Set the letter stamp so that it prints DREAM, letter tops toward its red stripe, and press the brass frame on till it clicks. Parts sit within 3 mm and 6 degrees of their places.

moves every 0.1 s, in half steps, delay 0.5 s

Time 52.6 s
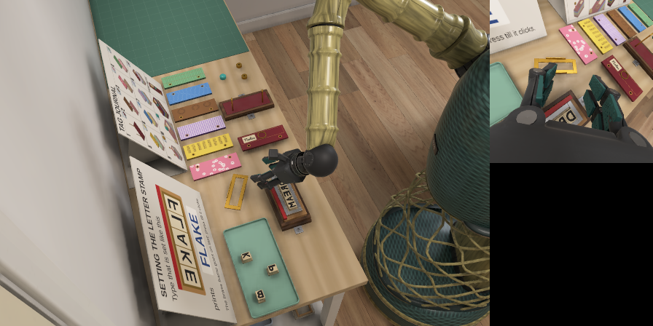C554 R499773438438572531545499589060e552665519

R473504500497432499500
R473506500497434499500
R475510499499440498500
R479512499499446498500
R483512497499452498500e519428432
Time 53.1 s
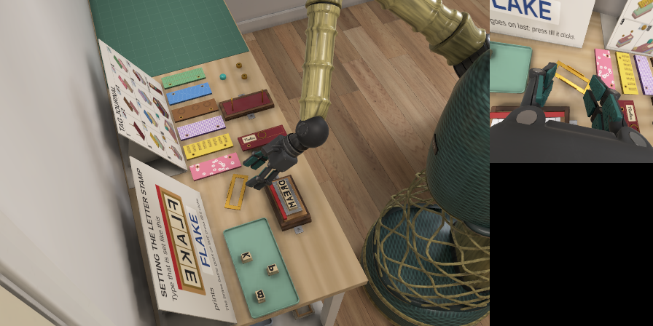C554 R491774437432573489483499599060e556668543

R487508497500466500500e526398375
R487502497499480503500e529400350
R489502501498484501500e527422351
R489502505500484500500e518452381
R493508504502484499500e506480423
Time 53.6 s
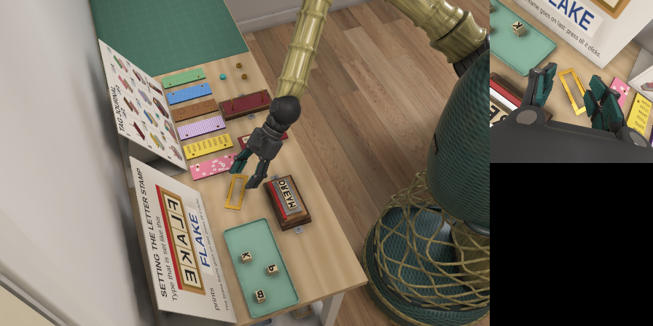C554 R484776437450573454432500573060e561667552

R494508501502484499500e498496452
R493510499500480500500e492504463
R488518499500470500500e481518463
R485530501502464499500e469532466
R487536500502468499500e466538477
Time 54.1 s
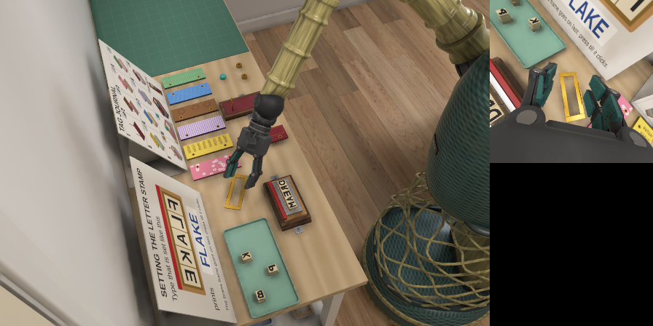C554 R481777437462572442416500555060e567645518

R491532500500476500500e469534489
R496522500498484501500e479524495
R496512500e487514497
R498508501500498500500e496506500
Re498502501
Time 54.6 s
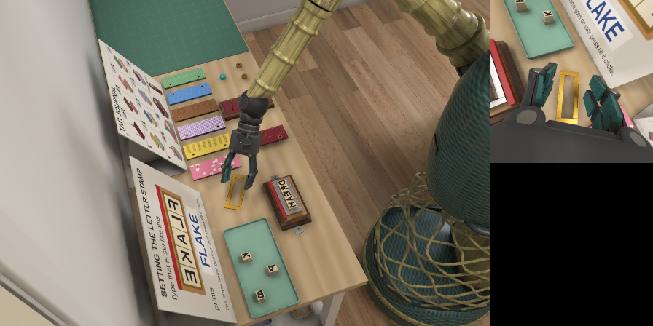C554 R478782437478573435406500533060e563649507

hold
hold
hold
R499504498
R500508496
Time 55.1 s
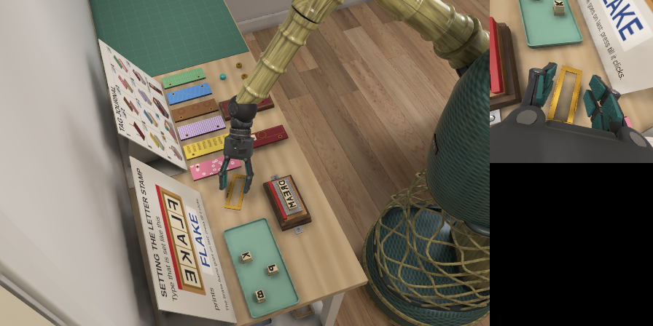C554 R476788437486573433402500520060e558654505

R500510496
R499512498
R500512500
R500512500
R500510500
R500508500
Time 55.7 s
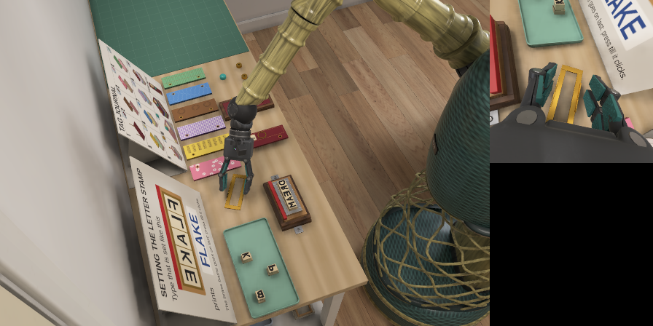C554 R476789437486573433402500520060e557655505

hold
hold
hold
R502498499500500500478
hold
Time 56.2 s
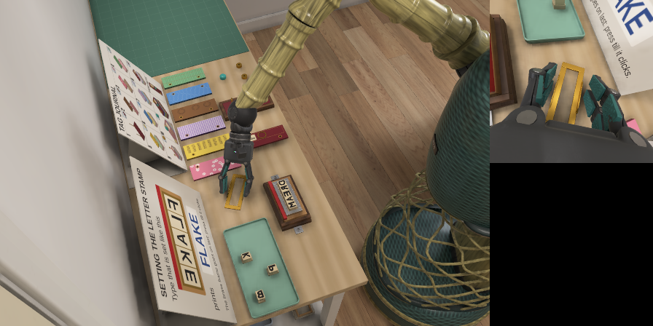C554 R476792437486573433402500520060e556657506

R500500500
hold
hold
R500500500
hold
hold
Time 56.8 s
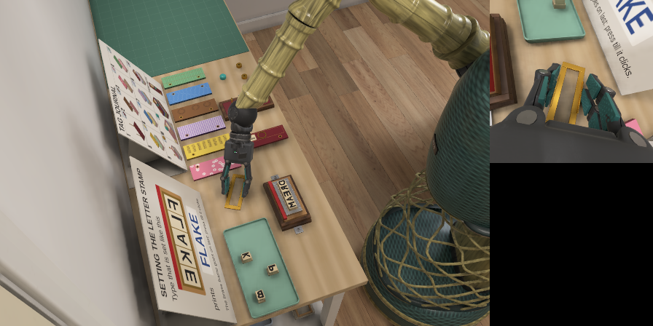C554 R476792437486573433402500520049e555658506

R500492500
R500482500
R500464500
R504448498
R513430495501498502500
R528422493501492502500
R563440483498476505500
R595466474497462508500e533466517
R604486471496458509500e525476519
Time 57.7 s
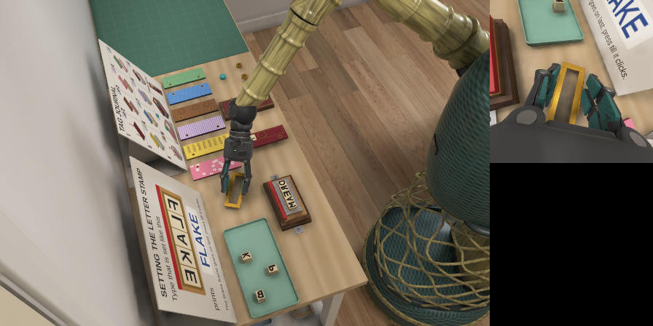C554 R476788437486572433402500520049e557655505

R604494471496458509500
R594498472496462506500
R579502480496468505500
R563508483497474504500
R546510488499482503500
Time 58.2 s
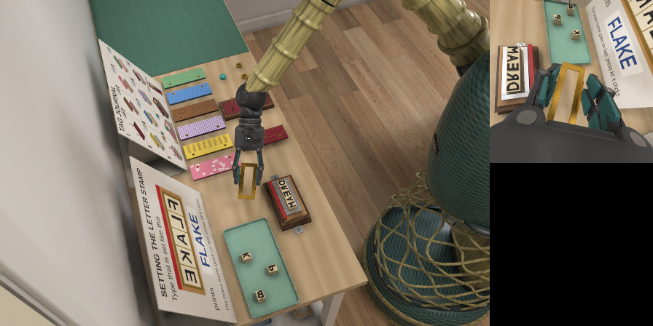C554 R489772433494572431400495504049e568643506

R527510491498490501500
R512510496
hold
R500502500
hold
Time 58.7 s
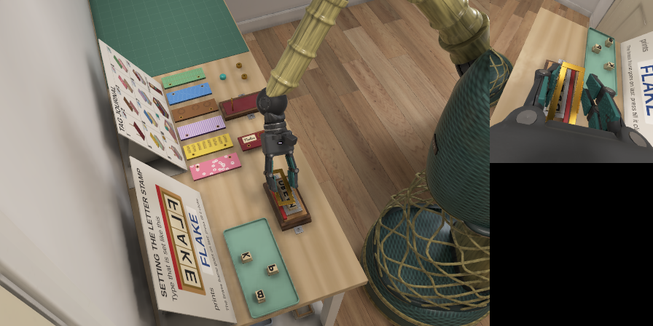C554 R513772427511570429404488473049e572640510

hold
hold
R501504497
R503508496
R501510497
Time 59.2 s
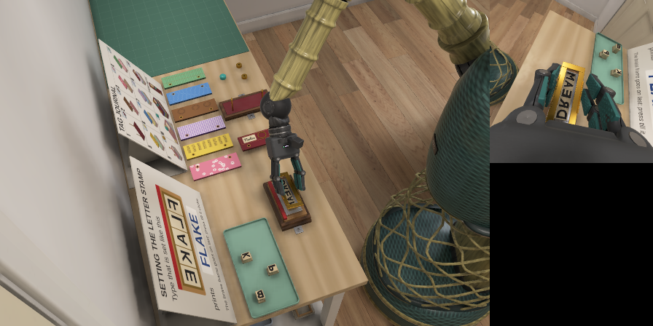C554 R516774426514569429406488469049e570641511

R499508498
R499506498
R498504496
R498504496504500498500
R498506496507500492500
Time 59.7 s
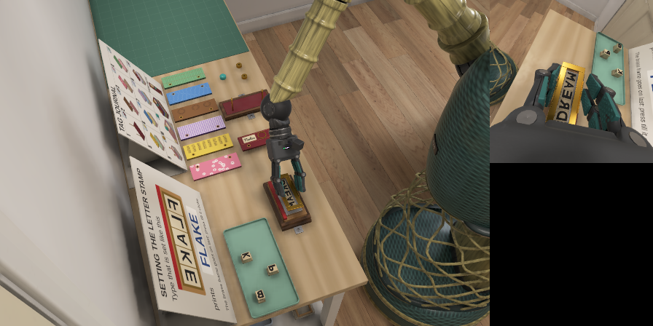C554 R517776426514569429406488469049e570642511

R496510497508500489500
R496512500507500492500
R499510503507500492500
R498508501505500493500
R499506498
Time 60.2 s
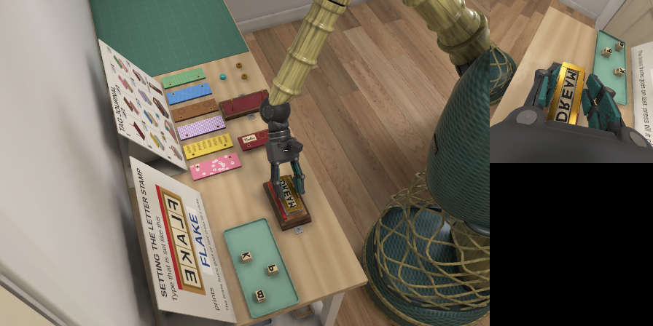C554 R516778425515570430405490469049e569643510

R500504500501500497500
hold
hold
R500500500500500500540
R500500500500500500540
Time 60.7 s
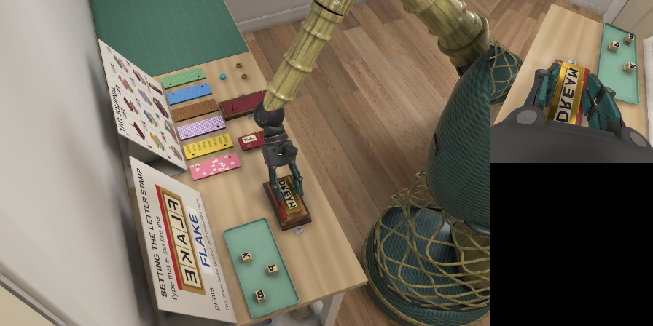C554 R515780425521573435405499469049e568643501

R502500499500500500540
R501500497500500500540
R499500498500500500525
R500500500
hold
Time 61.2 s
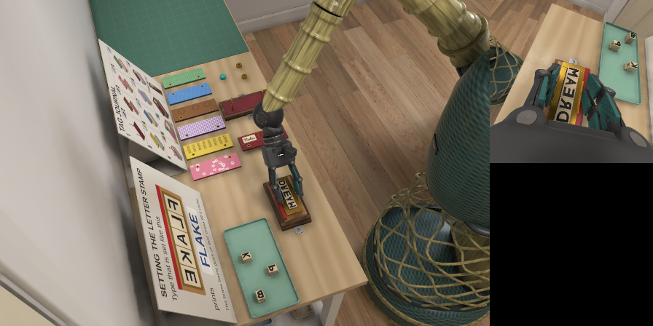C554 R515781425522573435405500469054e567644500

hold
hold
Re496504518
Re490510541
Re486514552
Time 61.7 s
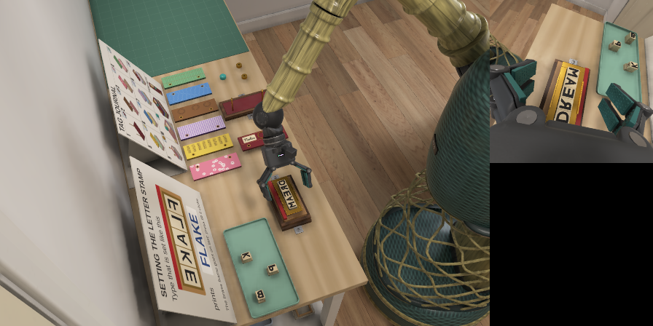C554 R515781425522573435405500469112e567644500

Re489516553
Re488518551
R500500500500506500500e491516552
R496498497501522502500e500506549
R496498493501536502500
R495494491501548502500
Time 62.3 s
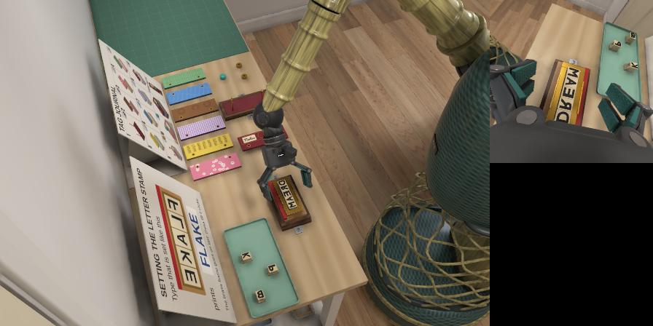C554 R515781425522573435405500469112e565646507

R494494492503556501500
R494496492502562499500
R493498495502566499500
R493500499503566501500e479554591
R494500501503568501500e468572586
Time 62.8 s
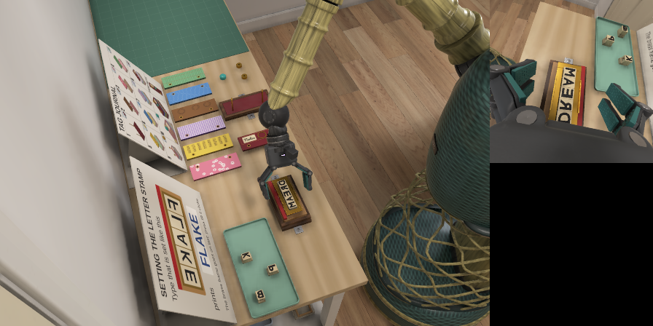C554 R515781424511573433401500483112e565648520

R491500505500568500500
R491500505500564500500e467554524
R492504506502560499500
R496508502502556499500
R495508503500548500500
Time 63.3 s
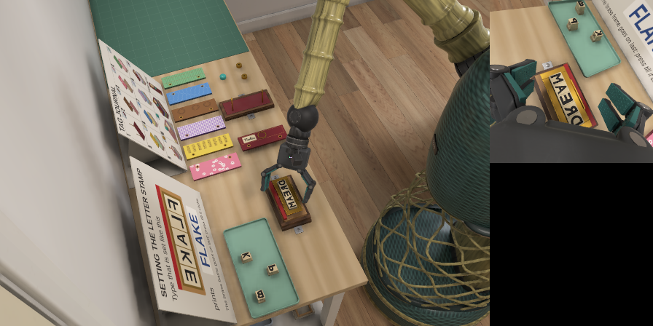C554 R513780423473575439409500541112e565652535

R496506505500540500500
R497504504500528500500
R500502500503518501500
hold
R500500500500502500500
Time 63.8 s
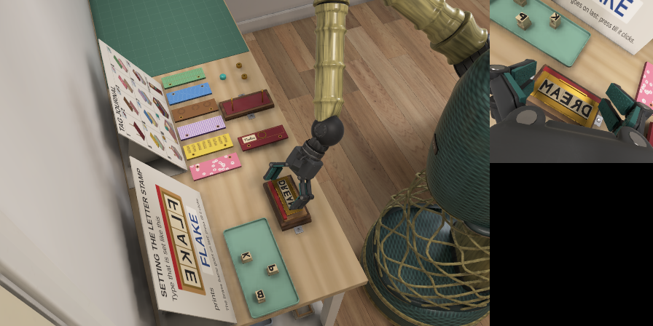C554 R511781424445576466447500585112e557664539

hold
hold
R500502500
R500506500
R498510501
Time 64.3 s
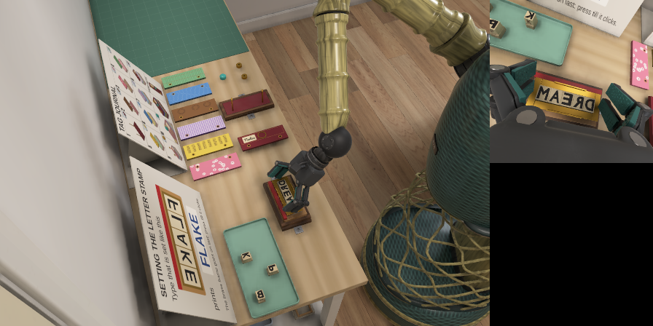C554 R510782425438576480469499595112e554665532

R498510501
R500510500
R500516500
R500520500
R500524500
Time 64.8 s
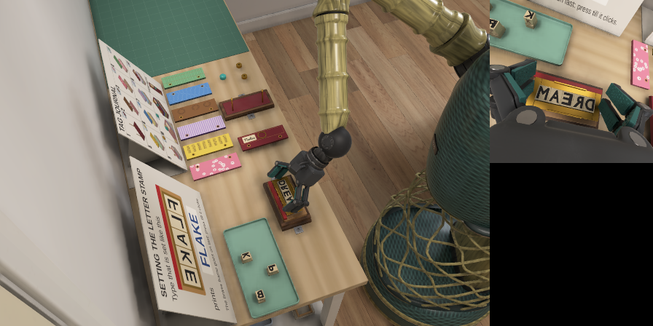C554 R510783425438576480469500595112e554665533

R500526500
R500528500
hold
hold
R500518500
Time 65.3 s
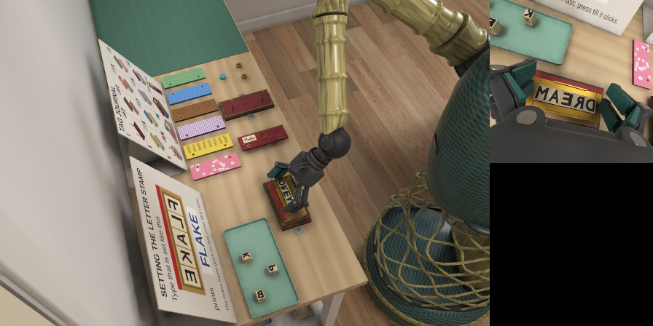C554 R510784425438576479469500595112e553666533

R500508500
R500484500
R505456502
R525430510501498502500
R548426518500496500500
R561438523500494500500
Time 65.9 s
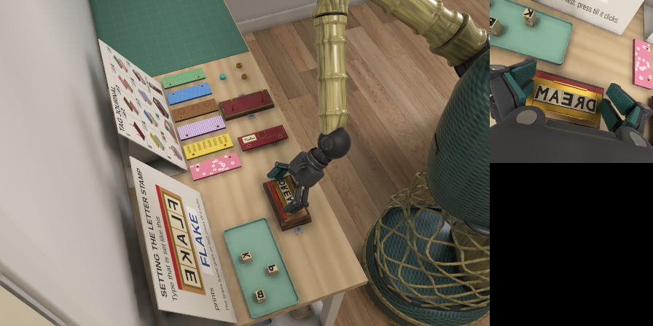C554 R510784425439576479469500595112e553666533

R564452524500494500500
R556464521500494500500
R544474516500494500500
R530484510
R516490505e517484503
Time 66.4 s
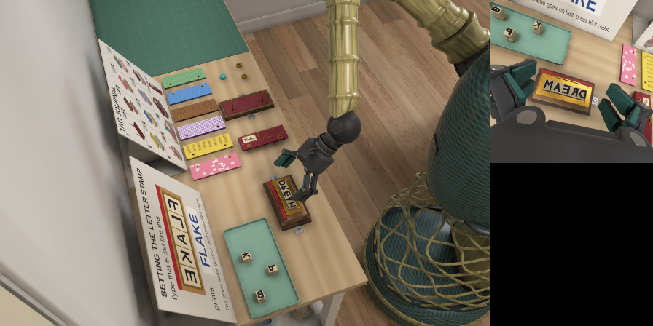C554 R517769428439576478467500594112e562657538

R508496503
hold
hold
hold
hold
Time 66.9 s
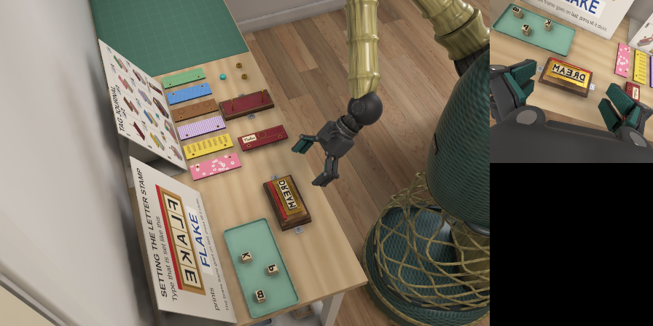C554 R529761433439576475463500593112e571650546

hold
hold
hold
hold
hold
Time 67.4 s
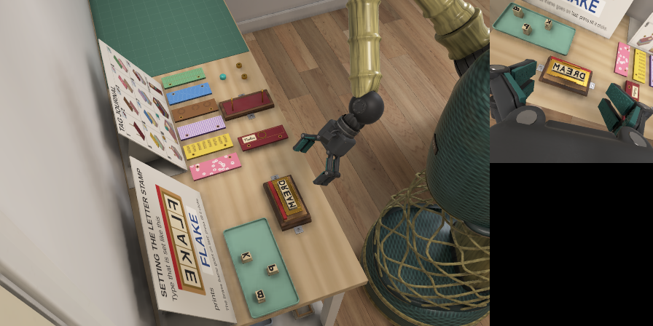C554 R530761433440576476463500593112e573648546

hold
hold
hold
hold
hold
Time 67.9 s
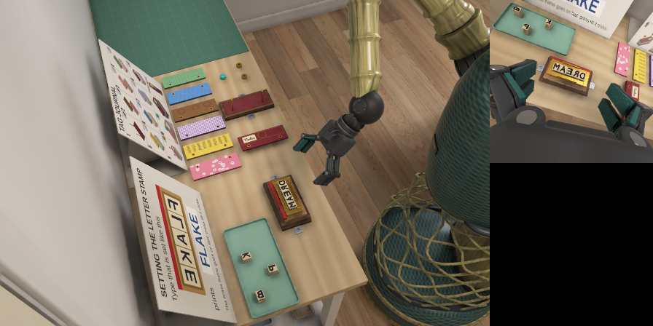C554 R530761433440576476463500593112e573648546

hold
hold
hold
hold
hold
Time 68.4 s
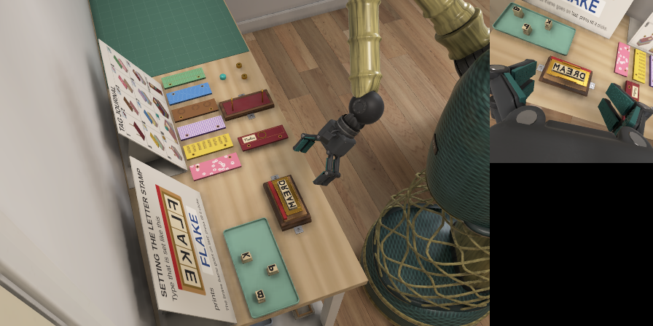C554 R530761433440576476463500593112e573648546

done
